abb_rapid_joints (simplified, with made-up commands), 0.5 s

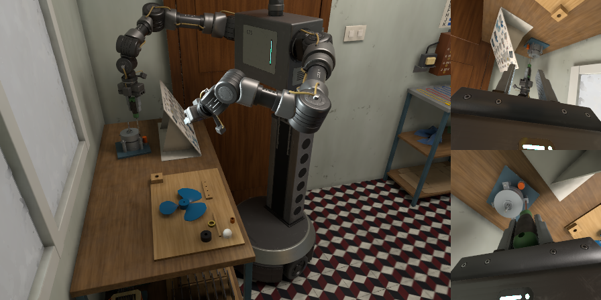R joints 103 32 -122 81 -67 15 102, 595 -324 233, 0 0 -100, -60 80 0, 33. L joints 71 42 -63 102 -63 17 61, 530 114 327, 0 -78 -62, 100 0 0, 40. Torso joints 848. Base. Camera 1038 1063 842, -48 -71 -52, -82 57 -2
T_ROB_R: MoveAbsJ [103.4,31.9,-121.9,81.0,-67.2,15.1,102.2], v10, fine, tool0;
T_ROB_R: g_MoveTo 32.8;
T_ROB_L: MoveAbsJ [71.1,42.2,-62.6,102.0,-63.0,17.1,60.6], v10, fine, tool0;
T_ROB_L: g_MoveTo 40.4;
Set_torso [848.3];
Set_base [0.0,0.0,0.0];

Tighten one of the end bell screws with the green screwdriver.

T_ROB_R: MoveAbsJ [105.3,30.9,-126.6,81.9,-63.3,16.8,33.4], v40, fine, tool0;
T_ROB_R: g_MoveTo 19.6;
T_ROB_L: MoveAbsJ [70.9,42.2,-62.6,102.1,-62.9,17.1,60.4], v10, fine, tool0;
Set_torso [849.6];
Set_base [-0.3,0.0,0.0];
